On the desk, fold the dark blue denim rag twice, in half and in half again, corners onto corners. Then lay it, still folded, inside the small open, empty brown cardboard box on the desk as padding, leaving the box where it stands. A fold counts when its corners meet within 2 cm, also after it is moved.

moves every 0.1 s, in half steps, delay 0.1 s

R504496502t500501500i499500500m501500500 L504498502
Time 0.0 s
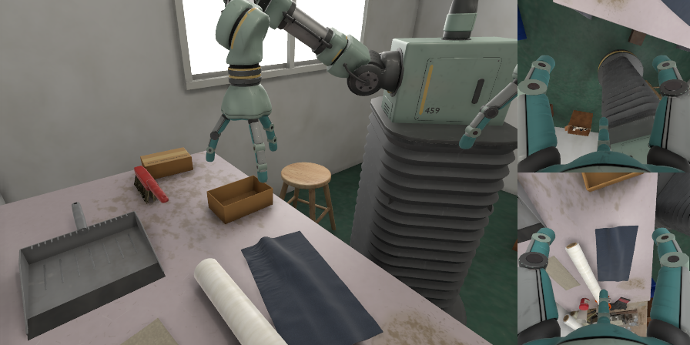C527 R492562386500600500598500482142t500418647i571541647m429541647e496484454 L600543354500600500402500518142t500582647i571459647m429459647e670493363

R507508495500490500500t500509500i492496500m508496500
R514524480500474500500t500512500i490494500m510494500
R520544463500456500500t500511500i491494500m509494500
R528560449500442500500t500508499i491495499m509495499
R532570440500432500500t500506500i491495500m509495500 L502498501
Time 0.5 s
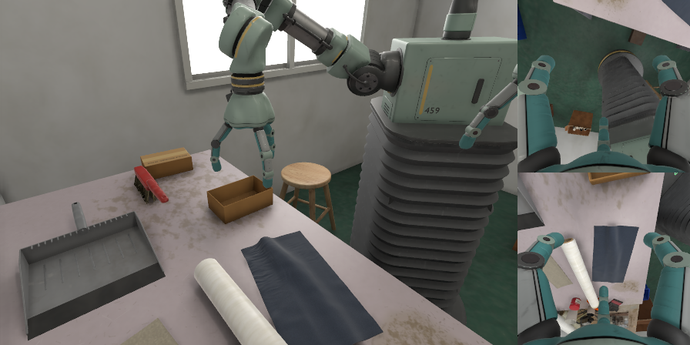C527 R494566382500600500600500497122t500431647i560534647m440534647e496485451 L601543354500600500402500518142t500582647i571459647m429459647e670493363

R536576437497428501500t500505500i491495500m509495500
R536578435497426501500t500506500i490494500m510494500
R536578435498426499500t500507500i491495500m509495500
R536578435498424499500t500508500i496498500m504498500
R536576435498424499500t500508500i497498500m503498500
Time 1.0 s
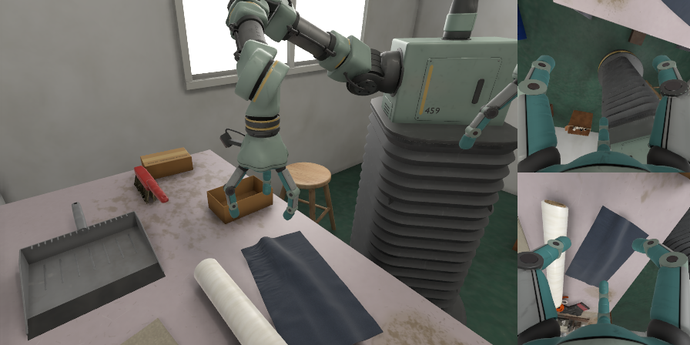C527 R500581370500600501590500544094t500441647i546527647m454527647e497491435 L600543354500600500402500518142t500582647i571459647m429459647e670493363

R533570443498432499500t500498500
R528558452499444502500t500506500i486491498m514491498
R520540468499460502500t500501500i499499500m501499500
Rt500505500
hold
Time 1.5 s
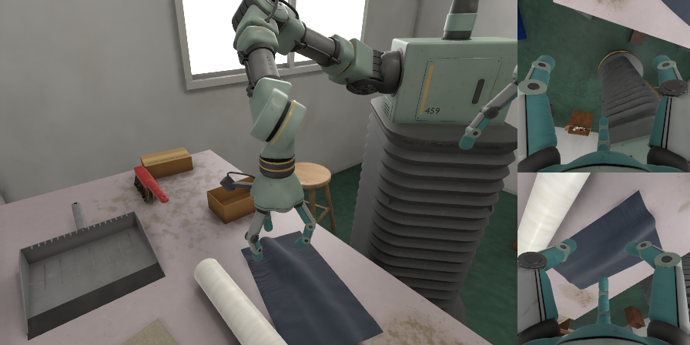C527 R505594359500600501566500576079t500447647i539522646m461522646e500498421 L600544354500600500402500518142t500582647i571459647m429459647e670493363

Ri503502500m497502500
hold
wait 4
R503494504
R504492504
hold
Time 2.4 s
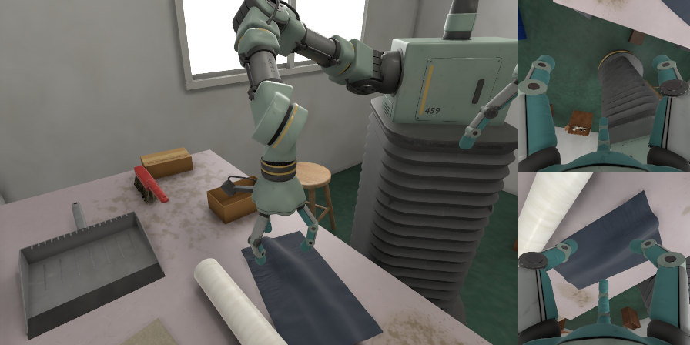C527 R506594359500600500564500577085t500449647i544525647m456525647e500499420 L600543354500600500402500518142t500582647i571459647m429459647e670493363

R504494502
hold
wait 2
Rt500508500m506497500
Rt500521501m513493501
Rt500514504m508496504
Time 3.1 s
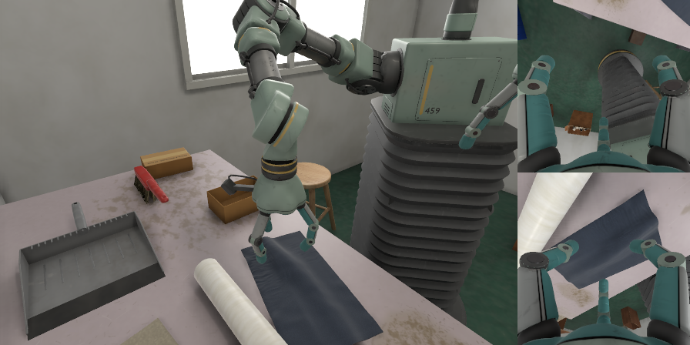C527 R506594359500600500564500577080t500454647i544525647m459524647e500498420 L600543354500600500402500518142t500582647i571459647m429459647e670493363

Rt500514503m508495503
Rt500517500m509494502
Rt500521497m512493500
Rt500518496m513493499
Rm514492498
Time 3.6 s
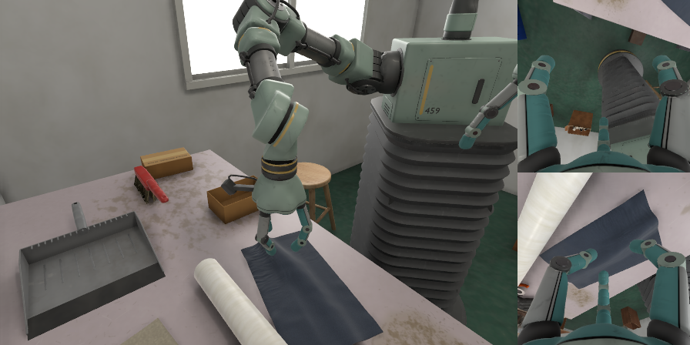C527 R506594359500600500564500577049t500483648i544525647m474515650e500498420 L600543354500600500402500518142t500582647i571459647m429459647e670493363

Rm514492497
Rm511493497
Rm507496498
hold
hold
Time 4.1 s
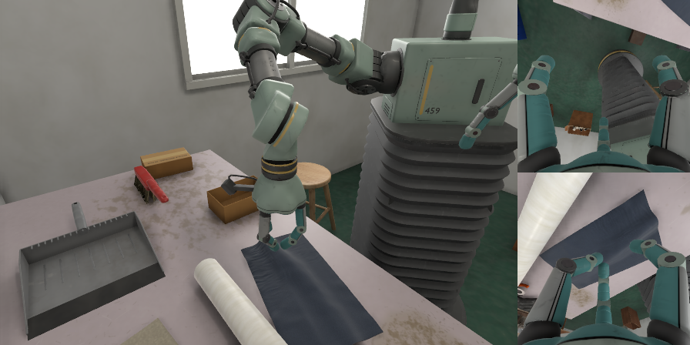C527 R506594359500600500564500577031t500490646i544525647m491505647e500498420 L600543354500600500402500518142t500582647i571459647m429459647e670493363

R521516488498500499500
R540536473
R562560455
R573572447498500499500e536554419
R565574454
R547568468
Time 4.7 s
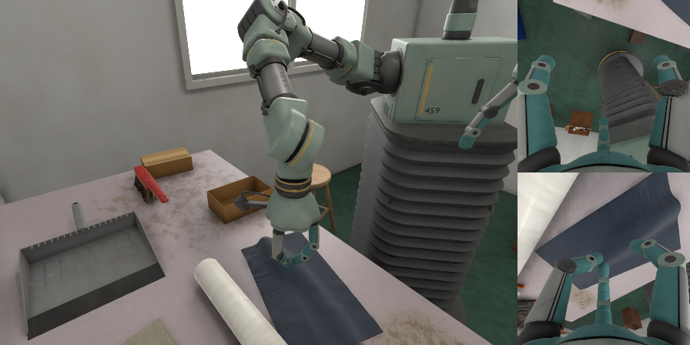C527 R513601353500600500564500577031t500490646i544525647m491505646e504503412 L600543354500600500402500518142t500582647i571459647m429459647e670493363

R528558485e520538459
R514548494e525522463
R506536501e526512466
R504526502e525504472
R502514501e519502480
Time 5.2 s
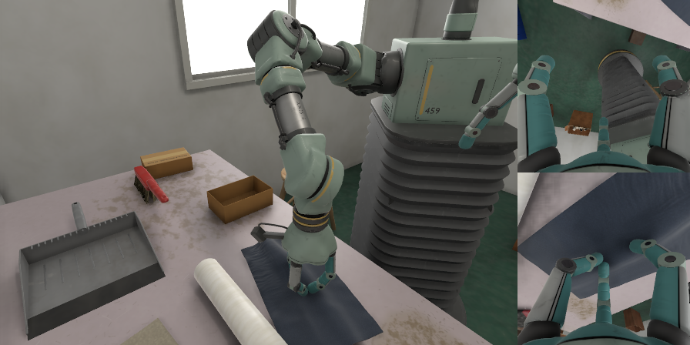C527 R519613349500600499564500577031t500490646i544525647m491505646e509509403 L600543354500600500402500518142t500582647i571459647m429459647e670493363

hold
hold
hold
hold
R501502503
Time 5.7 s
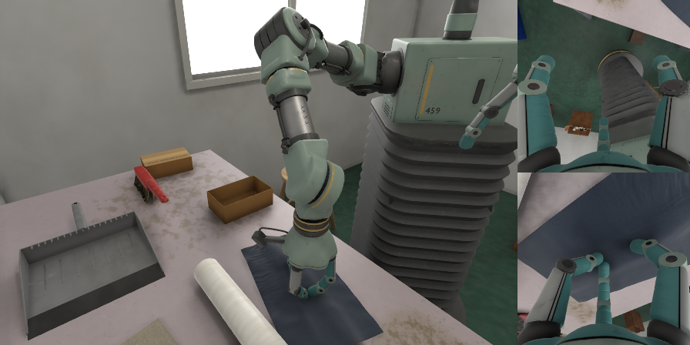C527 R519615349500600500564500577031t500490646i544526646m492505646e511508401 L600543354500600500402500518142t500582647i571459647m429459647e670493363

R501504503
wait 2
Rt500504500i495497500m504498500
hold
Rt500504500m504498500
Rt500504500i495497500m504497500
Rt500505500
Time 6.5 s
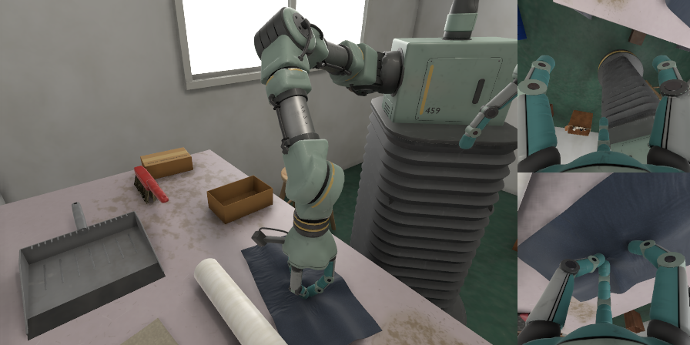C527 R519615349500600499564501577024t500493647i541524646m495504647e511508401 L601543354500600500402500518142t500582647i571459647m429459647e670493363

Rt500505500i496498501m499499500
Rt500506499i496498500
Rt500502499i496498500
Ri496497500
Ri496497500
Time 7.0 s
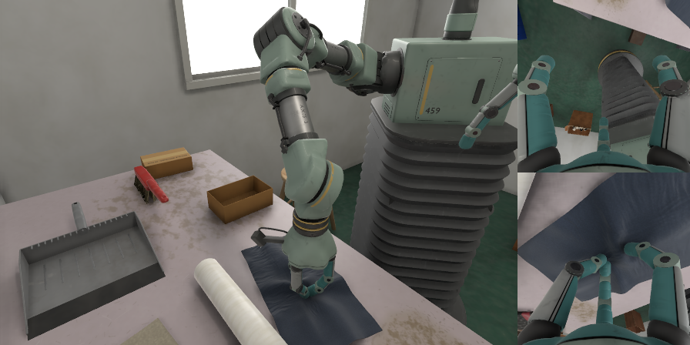C527 R519615348500600498564501577020t500496647i536521646m494506647e511508401 L600543354500600500402500518142t500582647i571459647m429459647e670493363

Ri496498500
Ri496498500
Ri496498500
Ri496498500
Ri496498500
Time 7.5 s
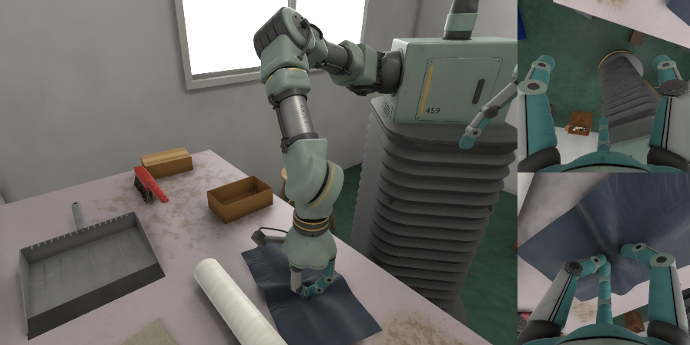C527 R519615348500600499564501577016t500496647i532518646m494505647e511508401 L601543354500600500402500518142t500582647i571459647m429459647e670493363

Ri496498500
Ri496498500
Ri496498500
Ri496498500
Ri496497500
